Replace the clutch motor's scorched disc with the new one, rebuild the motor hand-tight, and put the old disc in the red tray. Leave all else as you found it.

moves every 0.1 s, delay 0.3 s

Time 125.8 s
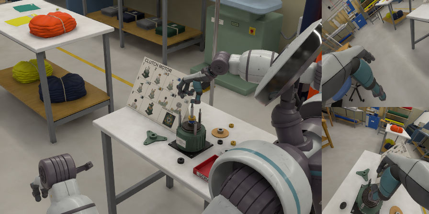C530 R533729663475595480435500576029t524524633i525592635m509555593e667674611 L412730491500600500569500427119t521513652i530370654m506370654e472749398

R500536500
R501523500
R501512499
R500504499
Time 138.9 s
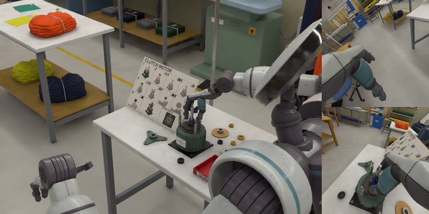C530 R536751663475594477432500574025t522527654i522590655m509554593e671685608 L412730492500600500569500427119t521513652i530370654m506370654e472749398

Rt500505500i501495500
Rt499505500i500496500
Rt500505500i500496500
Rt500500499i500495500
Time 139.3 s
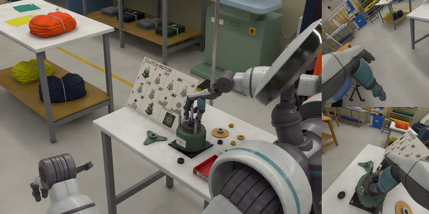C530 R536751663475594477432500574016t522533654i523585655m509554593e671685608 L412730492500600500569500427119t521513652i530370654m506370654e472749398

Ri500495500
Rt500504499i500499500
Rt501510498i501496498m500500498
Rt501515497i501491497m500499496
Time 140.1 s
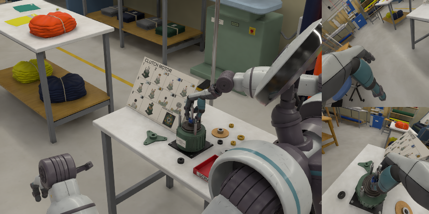C530 R536751663475594477432500574009t522537653i523580654m509554590e671685608 L412730491500600500569500427119t521513652i530370654m506370654e472749398

R500476501m500500496
R500471501
R500469501m500500496
R500470501e501488502
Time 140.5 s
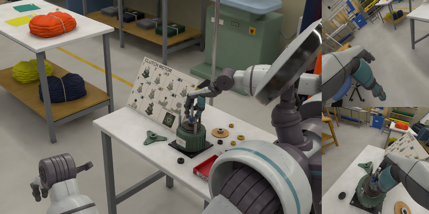C530 R536747663475594477432500574009t521537654i524579654m509554585e671684608 L412730492500600500569500427119t521513652i530370654m506370654e472749398

R500470501m500501497
R499469501
R499469501
R500475501t502514496m500501498
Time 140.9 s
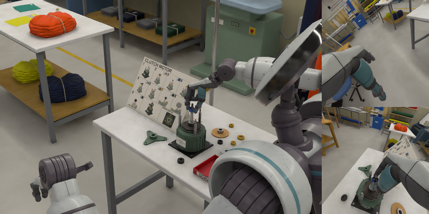C530 R536735663475594477432500574009t521537654i524579654m509554581e672680608 L412730491500600500569500427119t521513652i530370654m506370654e472749398

R501487501
Rt502509497i501492498m500501499
Rt501505499i500495499
Rm500500501
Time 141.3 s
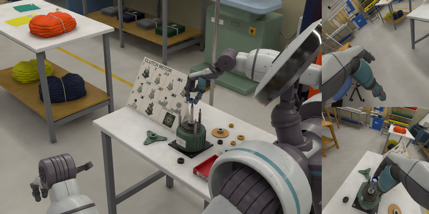C530 R536724663475594477432500574009t521538653i524580654m509555579e673677608 L412730491500600500569500427119t521513652i530370654m506370654e472749398

R505500499m500500502
R517500499
R533499499
R550499498
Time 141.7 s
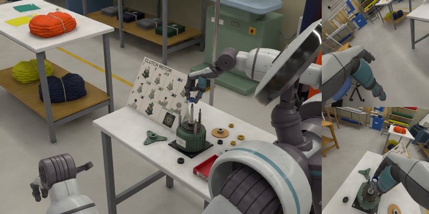C530 R537724663475594477432500573010t522538653i523581655m509556579e673677608 L412730492500600500569500427119t521513652i530370654m506370654e472749398

R561499498
R565500497499500500500t501507498i501493498
R564501497t500508498i501492498m500500499
R564505497t500510498i501491498
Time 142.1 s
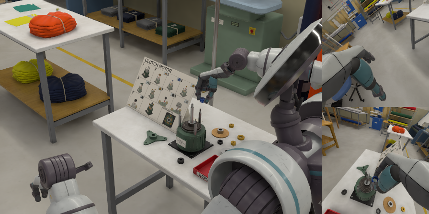C530 R552724662475594477432500574010t522538653i523581655m509556580e683674604 L411730492500600500569500427119t521513652i530370654m506370654e472749398

R563510497t501511497i502490497
R562517498t501512497i502488497
R558525498
R551536498
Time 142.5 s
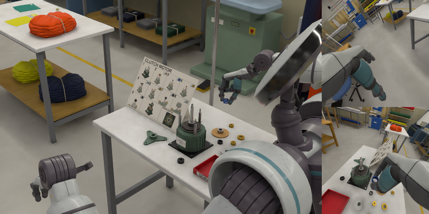C530 R579725661475594477432500574010t521538653i523581655m509556579e703667591 L412730492500600500569500427119t521513652i530370654m506370654e472749398

R541546498499500500500m500500499
R527555499
R514561500
R505564500
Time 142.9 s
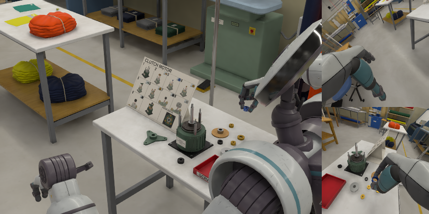C530 R602737660475594477432500574009t522538653i523580654m509556579e715660580 L412730491500600500569500427119t521513652i530370654m506370654e472749398

R502563500
R500560500
R500551499
R500536499
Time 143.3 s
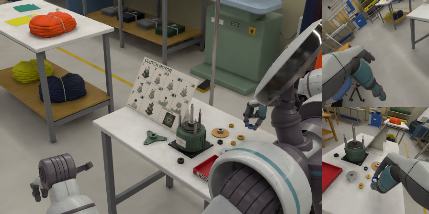C530 R608763660475594476432500574009t522538653i523580654m509556578e714663582 L412730492500600500569500427119t521513652i530370654m506370654e472749398

R500523500
R500516500
R500511500
R500505500
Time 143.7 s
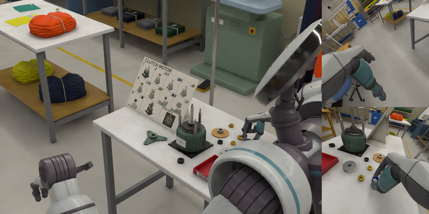C530 R608782660475594476432501574009t522538653i523580654m509556578e708670587 L412730492500600500569500427119t521513652i530370654m506370654e472749398

hold
hold
R500501500500499500500t501510497i501489497
R500499499t500504499i500496499
Rt500499500i500501500
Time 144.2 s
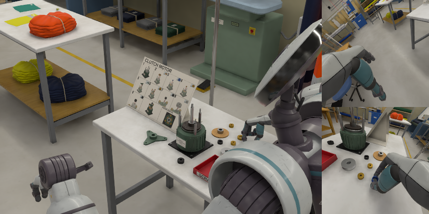C530 R608785660475594477433501574009t522538653i523580654m509556578e707672588 L412730491500600500569500427119t521513652i530370654m506370654e472749398

R500499500
Rt500499500
R500497500i500501500
R500488500t500498500i500502500
